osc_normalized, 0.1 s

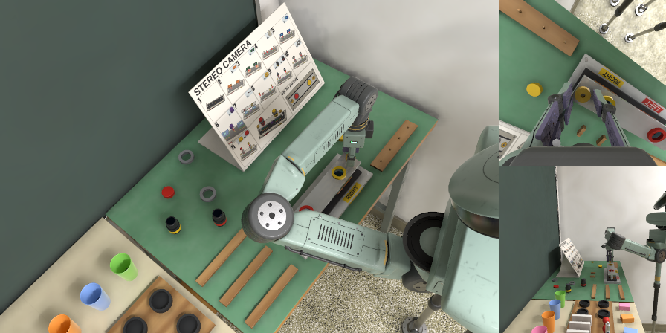R 472 -270 916, 0 0 -100, -28 96 0, 35. Base. Camera 323 447 2007, 30 -45 -84, -91 -40 -11

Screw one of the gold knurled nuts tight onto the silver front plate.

[0.001, 0.000, -0.003, -0.001, 0.000, 0.184, 0.41, 0.000, 0.000, 0.000]
